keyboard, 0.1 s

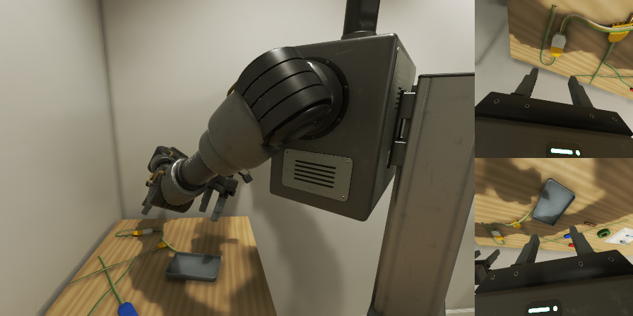R -78 324 637, -33 92 -23, 59 0 -81, 60. L -332 391 800, -52 84 -18, 33 0 -94, 60. Base. Camera 500, 0 24 97, 100 -2 0

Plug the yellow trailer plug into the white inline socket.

esc
